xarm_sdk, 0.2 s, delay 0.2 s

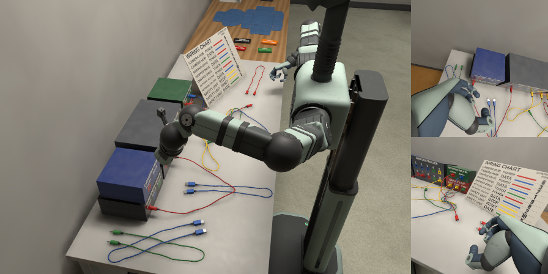R 189 -566 898, 6 57 -82, 99 -11 0, 15, tips 14 20 91, 14 59 92, 6 36 63, -8 34 55. L 481 313 1151, -11 -84 -53, -63 -35 69, 16, tips 14 -20 90, 14 -59 91, 5 -37 62, -8 -34 55. Base. Camera 204 1063 1867, 17 -74 -65, -98 -22 -1
right.set_servo_cartesian([188.8, -565.6, 897.8, 179.8, -34.8, 83.9])
right.set_gripper_position(155)
right.move_thumb(13.7, 20.4, 90.8)
right.move_index(14.0, 58.9, 91.6)
right.move_middle(5.6, 36.4, 62.8)
right.move_ring(-8.5, 33.5, 55.4)
left.set_servo_cartesian([481.3, 312.8, 1151.5, 127.5, -29.5, -28.4])
left.set_gripper_position(167)
left.move_thumb(14.3, -19.7, 90.1)
left.move_index(14.0, -59.4, 91.4)
left.move_middle(5.4, -36.9, 62.1)
left.move_ring(-8.5, -33.5, 55.4)
base.move(0.0, 0.0, 0.0)

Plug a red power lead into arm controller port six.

right.set_servo_cartesian([188.4, -565.1, 898.1, 179.7, -34.8, 84.0])
right.set_gripper_position(154)
right.move_thumb(14.2, 20.2, 90.9)
right.move_index(14.6, 58.6, 91.9)
right.move_middle(5.7, 36.4, 62.9)
right.move_ring(-8.5, 33.8, 55.1)
left.set_servo_cartesian([480.4, 313.5, 1151.8, 127.5, -29.6, -28.4])
left.set_gripper_position(170)
left.move_thumb(14.3, -19.5, 90.1)
left.move_middle(5.4, -37.1, 62.2)
left.move_ring(-8.5, -33.7, 54.9)
base.move(63.2, -15.4, 0.0)
